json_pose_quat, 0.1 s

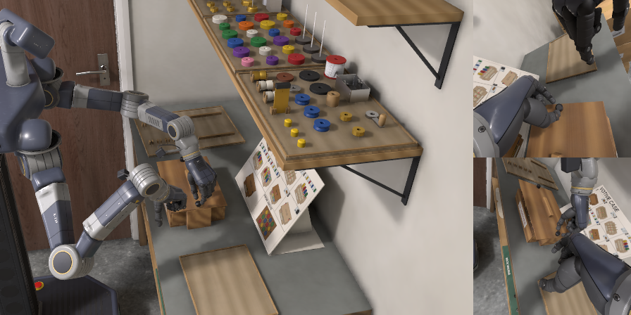R 423 -300 972, 0 0 -100, 68 74 0, 42, tips 15 8 124, 15 86 126, 7 43 74, -10 40 66, -21 39 60. L 540 -197 937, 1 0 -100, -47 88 0, 6, tips 15 -32 124, 15 -63 126, 6 -44 74, -10 -40 66, -22 -39 60. Base. Camera 269 -1533 2026, 23 80 -56, 97 -24 5
{"right": {"position": [0.423, -0.300, 0.972], "rotation": [0.000, -0.363, -0.932, 0.000], "gripper": 0.042, "thumb": [0.015, 0.008, 0.124], "index": [0.015, 0.086, 0.126], "middle": [0.007, 0.043, 0.074], "ring": [-0.010, 0.040, 0.066], "little": [-0.021, 0.039, 0.060]}, "left": {"position": [0.540, -0.197, 0.937], "rotation": [0.003, -0.242, 0.970, 0.000], "gripper": 0.006, "thumb": [0.015, -0.032, 0.124], "index": [0.015, -0.063, 0.126], "middle": [0.006, -0.044, 0.074], "ring": [-0.010, -0.040, 0.066], "little": [-0.022, -0.039, 0.060]}, "base": [0.000, 0.000, 0.000]}

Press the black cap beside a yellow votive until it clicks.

{"right": {"rotation": [0.000, -0.362, -0.932, 0.001], "ring": [-0.010, 0.040, 0.065]}, "left": {"rotation": [0.002, -0.242, 0.970, 0.000], "gripper": 0.002, "thumb": [0.015, -0.035, 0.124], "index": [0.016, -0.058, 0.125], "middle": [0.006, -0.044, 0.075], "little": [-0.021, -0.039, 0.059]}}
